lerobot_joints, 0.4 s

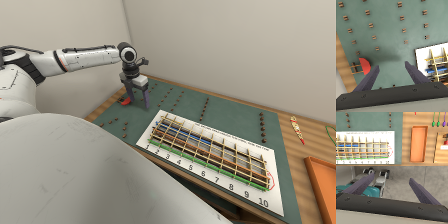R joints 132 63 -95 126 -55 104 -114, 300 -250 291, 0 1 -100, 0 -100 -1, 128. L joints 83 77 -88 102 88 -86 31, 419 426 74, 0 0 -100, 9 -100 0, 93. Torso joints 398. Base. Head 34 49. Camera 135 44 504, 55 37 -75, 56 -83 0
{"right_j1.pos": 131.6, "right_j2.pos": 63.4, "right_j3.pos": -95.3, "right_j4.pos": 126.1, "right_j5.pos": -55.4, "right_j6.pos": 103.7, "right_j7.pos": -113.9, "right_grip.pos": 100, "left_j1.pos": 83.3, "left_j2.pos": 76.8, "left_j3.pos": -87.5, "left_j4.pos": 102.4, "left_j5.pos": 87.7, "left_j6.pos": -86.3, "left_j7.pos": 30.6, "left_grip.pos": 73, "t1.pos": 397.7, "forward.pos": 0.0, "left.pos": 0.0, "turn_left.pos": 0.0, "pan.pos": 34.3, "tilt.pos": 48.7}

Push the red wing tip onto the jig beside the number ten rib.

{"right_j1.pos": 131.6, "right_j2.pos": 63.4, "right_j3.pos": -95.3, "right_j4.pos": 126.1, "right_j5.pos": -55.4, "right_j6.pos": 103.7, "right_j7.pos": -113.9, "right_grip.pos": 100, "left_j1.pos": 82.2, "left_j2.pos": 78.0, "left_j3.pos": -86.8, "left_j4.pos": 99.5, "left_j5.pos": 88.0, "left_j6.pos": -85.9, "left_j7.pos": 9.0, "left_grip.pos": 73, "t1.pos": 397.7, "forward.pos": 0.0, "left.pos": 0.0, "turn_left.pos": 0.0, "pan.pos": 34.2, "tilt.pos": 48.7}
